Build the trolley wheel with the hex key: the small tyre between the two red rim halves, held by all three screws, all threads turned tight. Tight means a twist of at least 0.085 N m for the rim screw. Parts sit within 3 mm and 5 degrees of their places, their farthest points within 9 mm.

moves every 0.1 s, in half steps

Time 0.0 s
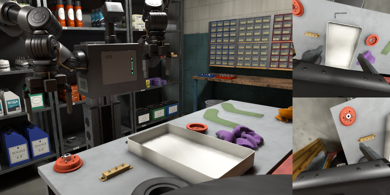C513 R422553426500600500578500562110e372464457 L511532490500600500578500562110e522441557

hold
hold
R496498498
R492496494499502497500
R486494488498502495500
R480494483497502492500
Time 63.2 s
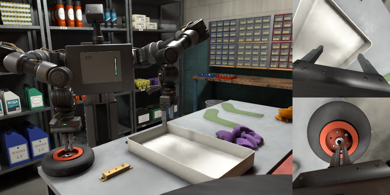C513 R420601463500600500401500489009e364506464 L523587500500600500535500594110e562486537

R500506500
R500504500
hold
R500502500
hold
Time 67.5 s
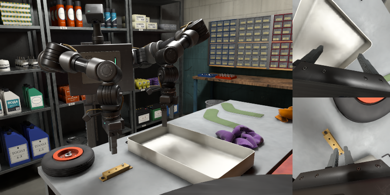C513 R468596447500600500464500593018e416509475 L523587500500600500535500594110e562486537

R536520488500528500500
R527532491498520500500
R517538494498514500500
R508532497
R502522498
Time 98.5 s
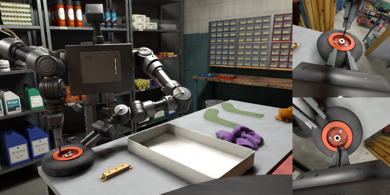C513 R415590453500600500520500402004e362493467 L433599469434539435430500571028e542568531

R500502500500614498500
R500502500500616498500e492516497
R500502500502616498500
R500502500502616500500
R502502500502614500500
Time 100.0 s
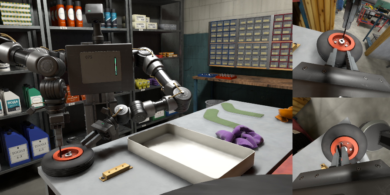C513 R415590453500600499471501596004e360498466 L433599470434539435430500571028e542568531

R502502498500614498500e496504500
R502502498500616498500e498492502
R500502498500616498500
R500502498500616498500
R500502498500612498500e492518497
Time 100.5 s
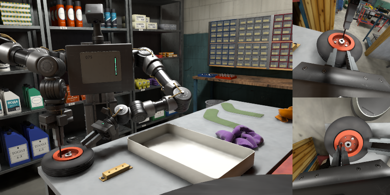C513 R415590453499600499566501575004e360499466 L433599470434539435430500571028e542568531

R500502498500594498500
R500500498500570498500e498494502
R500496498500538498500
R502492498e504478504
R502494498500502500500
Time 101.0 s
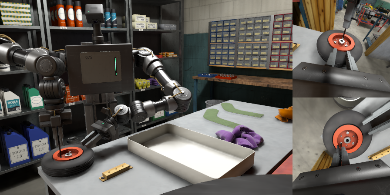C513 R415590453500600500595500532004e360498466 L433599470434539435430500571028e542568531

hold
hold
R498500498
hold
R498500498500488500500
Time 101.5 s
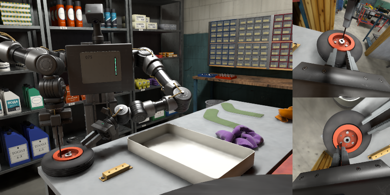C513 R415589453500600500594500533004e360497466 L433599469434539435430500571028e542568531

R500500500500466500500
R500500500500438500500
R500500498500408500500e508484503
R500500498500392502500
R502498498500386500500
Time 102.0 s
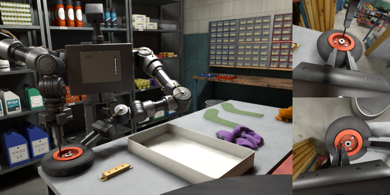C513 R415589453500600500551500586004e361494467 L433599469434539435430500571028e542568531

R502500500500384500500
R500502500500384500500e510480505
R500502500500384502500
R500500500500384500500
R500500500500386500500e508482505
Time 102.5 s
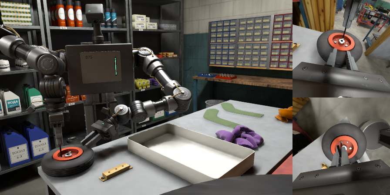C513 R415589453500600500454500589004e363490468 L433599470434539435430500571028e542568531

R498500498500384500500e502492502
R498500500500384500500
R498502500500384500500
R500500498500384500500e496502500
R500500498500384500500
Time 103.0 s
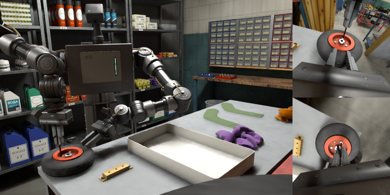C513 R415589453500600500400500508004e363489468 L433599470434539435430500571028e542568531

R500502498500384500500
R498502498500384500500e496502500
R498500498500384500500
R498500498500384500500
R500500498498386500500e496502500
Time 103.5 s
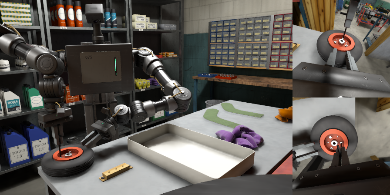C513 R414589453500600500441500419004e363488468 L433599469434539435430500571028e542568531

R500502498500386500500
R500502498500384500500
R500500498500384500500e496502500
R500500498500384500500
R500502498500384500500
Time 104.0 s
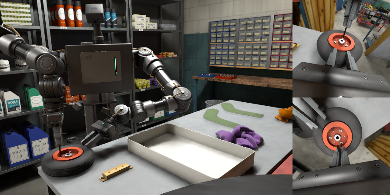C513 R414589453500600500538500407004e363489468 L433599470434539435430500571028e542568531

R500502498500396500500e502500500
R500502498500418500500e494510497
R500506498500448500500
R500510498500476500500
R500512498
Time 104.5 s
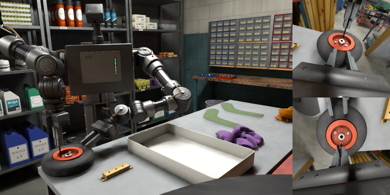C513 R415590453500600500578499438004e363490468 L433599469434539435430500571028e542568531

hold
hold
hold
R500502498500522500500
R500502498500548500500
R500502500500578500500
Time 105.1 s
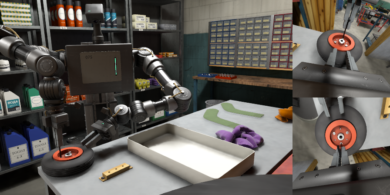C513 R415590453500600500568500427004e363491467 L433599470434539435430500571028e542568531

R500502500500602500500
R500502500500612500500
R500502500500616500500
R500502500500616498500
R500502500500616498500
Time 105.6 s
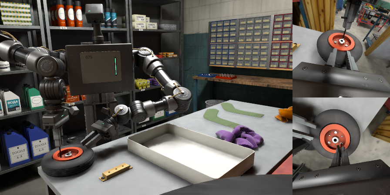C513 R415590453500600499480499402004e360496466 L433599470434539435430500571028e542568531

R500502500502616498500e494514497
R500502500502616500500
R500502500502618500500e500510498
R500502500500616500500e504498500
R500502500500616500500
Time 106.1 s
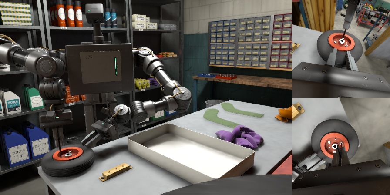C513 R415590453500600499406500466004e360499466 L433599470434539435430500571028e542568531

R502502500500616500500e498502500
R502502500502616500500e504494500
R502502500502616498500
R502502500502616498500e496502500
R502502498502614498500e502498500
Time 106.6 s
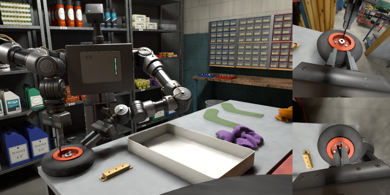C513 R415590453500600499421501562004e360499466 L433599469434539435430500571028e542568531

R502502498502616498500e506496501
R502502498502616500500
R502502498500614500500e496504500
R500502498500614498500e498492502
R500502498500614498500
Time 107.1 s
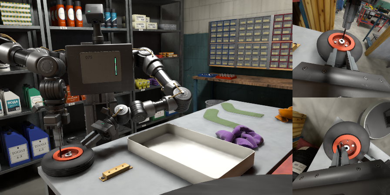C513 R415590453500600499511501599004e360498466 L433599470434539435430500571028e542568531

R500502498500616498500
R500502498502616498500e498504500
R500502498500612498500e500490502
R500502498500592500500
R500500498500568500500
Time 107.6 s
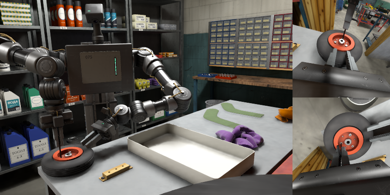C513 R415590453500600499588500548004e360498466 L433599470434539435430500571028e542568531

R500496498502540500500
R500492498
hold
hold
hold
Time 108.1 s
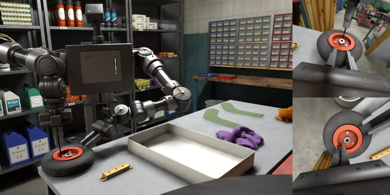C513 R415589453500600500595500532004e360498466 L433599470434539435430500571028e542568531

R498500498
R500500498
R500500498500488500500
R502500498500466500500
R502498498500436500500e502486502
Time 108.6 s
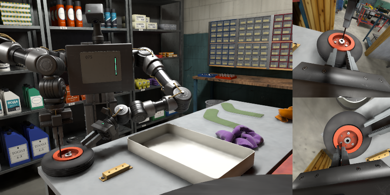C513 R415589453500600500589500546004e360498466 L433599470434539435430500571028e542568531

R500498500500408500500
R500500500500392500500
R500502500500386500500e506482505
R500502498500386500500
R500500500500384500500
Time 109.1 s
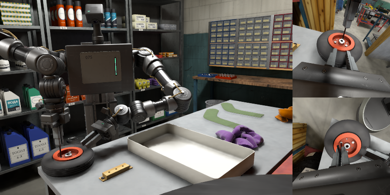C513 R415589453500600500514500599004e361494467 L433599470434539435430500571028e542568531

R500500500500384500500e508480505
R500500500500382500500
R500500500500384500500
R500500500500384500500e510482505
R500500498500384500500e502490502
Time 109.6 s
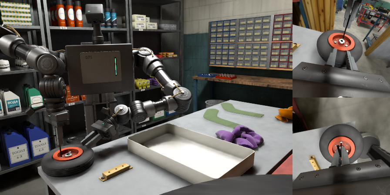C513 R415589453500600500423500563004e363489468 L433599469434539435430500571028e542568531

R498502498500384500500
R498502498500384500500
R498502498498386500500e496504500
R500500500498386500500
R500500500500384500500
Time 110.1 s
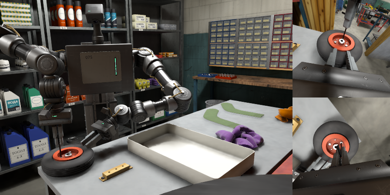C513 R415589453500600499405500467004e363489468 L433599470434539435430500571028e542568531

R500500498500384500500e500506498
R500502498500384500500
R498502498500382500500
R498500498500384500500e500500500
R500500498500386500500
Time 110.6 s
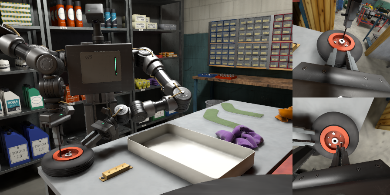C513 R415589453500600500477500403004e363489468 L433599470434539435430500571028e542568531

R500502496500384500500
R500502496500382502500e500506498
R500500498500384500500
R500500498500396500500
R500502498500418500500
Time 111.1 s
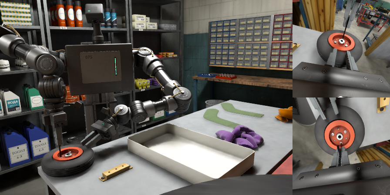C513 R415589453500600500567500426004e363489468 L433599469434539435430500571028e542568531

R500506498500446500500
R500510498
R500510498
R500508498500500500500
hold
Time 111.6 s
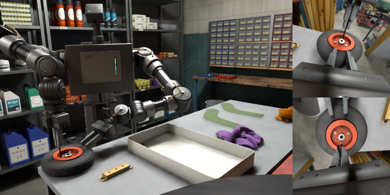C513 R415590453500600500579500438004e364489468 L433599470434539435430500571028e542568531

hold
R500502498500522500500
R500502498500548500500
R500502498500580500500
R500502500500602500500
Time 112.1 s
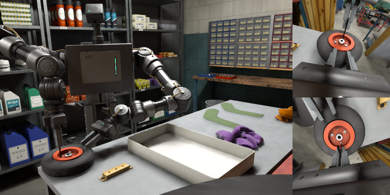C513 R415590453500600500549500413004e363491468 L433599470434539435430500571028e542568531

R500502500500614500500
R500502500500616498500e490516497
R500502500500616498500
R500502500500616498500
R500502500500616500500
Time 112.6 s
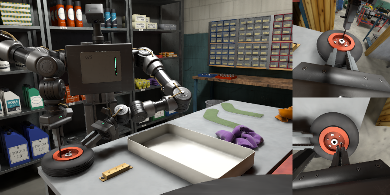C513 R415591453500600499451499413004e361495467 L433599470434539435430500571028e542568531

R500502500502616500500
R500502500502616500500e496514498
R500502500500616498500
R502502500500616500500e498500500
R502502500502614500500e504492500
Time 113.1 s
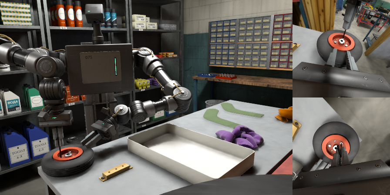C513 R415591453500600499400500496004e359499466 L433599469434539435430500571028e542568531

R502502498502614500500
R502502500500616500500
R502502500500616498500e500500500
R502502498500614498500
R502502498502614498500e500502500
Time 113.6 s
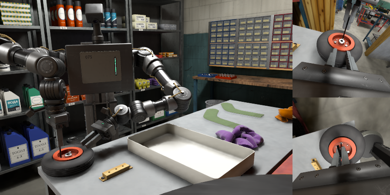C513 R415591453500600499444501583004e360499466 L433599470434539435430500571028e542568531

R502502498502616498500e500500500
R502502498500616498500e498492502
R502502498500616498500
R502502498500614498500e496506500
R500502498502616498500e502498500
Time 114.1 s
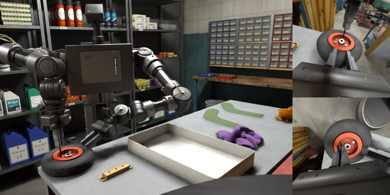C513 R415591453500600499541501591004e360499466 L433599470434539435430500571028e542568531

R500502498500616498500
R500502498500612498500e496508500
R500502498500594498500
R500500498502568498500
R500496498500538500500
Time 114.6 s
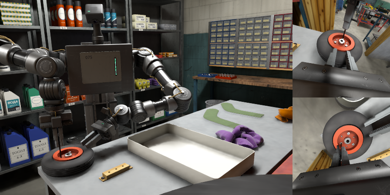C513 R415591453500600500594500535004e359500466 L433599469434539435430500571028e542568531

R500492498500514500500
R500492498
hold
R498502498500500500500
hold
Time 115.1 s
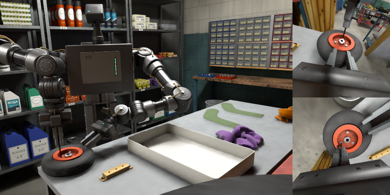C513 R415589453500600500595500532004e359500466 L433599469434539435430500571028e542568531

hold
R500498500500478500500
R502498500500452500500
R502498500500420500500e506484503
R502500500500398500500
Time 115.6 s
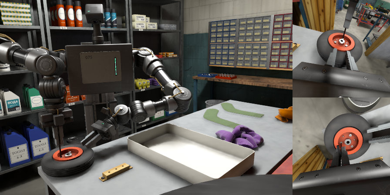C513 R415589453500600500574500567004e359498466 L433599469434539435430500571028e542568531

R502500498500388500500
R502502498500386500500e510482503
R500502498500384502500
R500500500500384502500
R500500500500384500500
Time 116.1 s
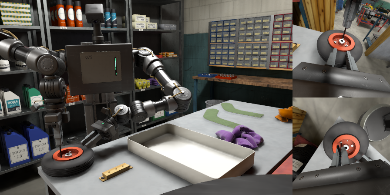C513 R415589453500600500483500599004e361494467 L433599470434539435430500571028e542568531

R500500500500384500500e506480505
R498500500500384500500
R500500498500384500500
R500502500500384500500e508482505
R500500498500384500500e504490502
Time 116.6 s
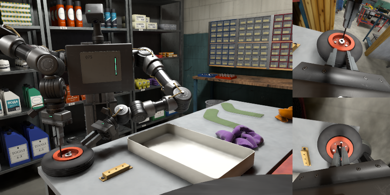C513 R415589453500600500407500537004e363490468 L433599469434539435430500571028e542568531

R498500500500384500500
R498502500500384500500
R498502498500384500500e498502500
R500500498500386500500e498510498
R500500498500384500500
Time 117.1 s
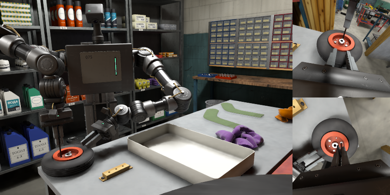C513 R415589453500600500420500441004e363490468 L433599470434539435430500571028e542568531

R498502498500384500500e500500500
R498502498500384500500
R500500498500386500500
R500500498500384500500e498502500
R500500498500384500500e494510497
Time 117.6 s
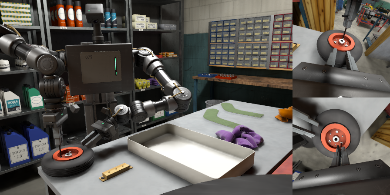C513 R415589453500600500508500400004e363489468 L433599470434539435430500571028e542568531

R500502496500384500500
R500502496500388500500e502498500
R500502498500408500500e500508498
R500502500500430500500
R500508498500462500500
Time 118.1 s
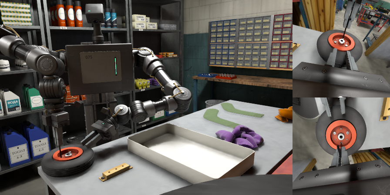C513 R415589453500600500577500436004e363490468 L433599470434539435430500571028e542568531

R500512498
R500510498
hold
hold
R500502498500522500500
R500502498500548500500
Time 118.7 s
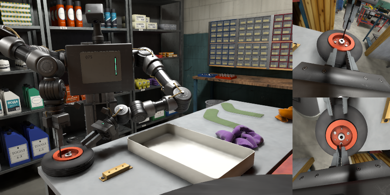C513 R415591453500600500575500434004e363491467 L433599470434539435430500571028e542568531

R500502500500576500500
R500504500500596500500
R500504500500610498500
R500504500500612498500e490516497
R500504500500612498500
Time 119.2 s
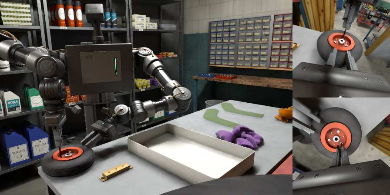C513 R415591453500600499502499400004e361495467 L433599470434539435430500571028e542568531

R500504500502610500500
R500504500502612500500
R500504500502612498500
R500504500500610498500e496516498
R502506500500614500500e500498500
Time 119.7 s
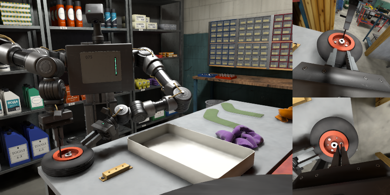C513 R415591453500600500418500442004e359499466 L433599470434539435430500571028e542568531

R502506500500612500500e506494501
R502506500502612500500
R502506500502610498500
R502506500502612498500e502498500
R502506500500612498500
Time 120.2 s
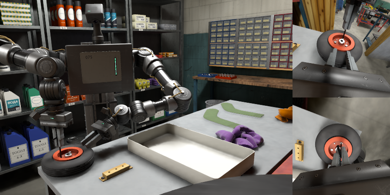C513 R415591453500600499407500537004e360499466 L433599469434539435430500571028e542568531

R502506500500610500500e504506498
R502506498502610500500e500500500
R502506498502612498500e504494500
R502508498500612498500
R502508498500612498500
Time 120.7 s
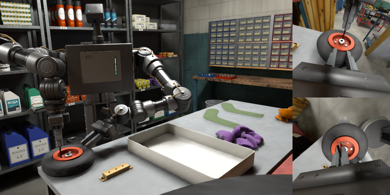C513 R415591453500600499478501598004e360499466 L433599470434539435430500571028e542568531

R502508498502612498500e500500500
R502508498502610498500e500492502
R502508498500598498500e500502500
R502508498500584498500e496516498
R500508498502568498500e494516497
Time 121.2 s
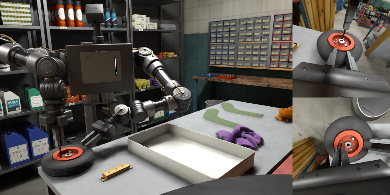C513 R415591453500600499562501578004e360499466 L433599470434539435430500571028e542568531

R500508498500552498500e498514498
R500508498500536500500e496506500
R502508498500524500500
hold
hold
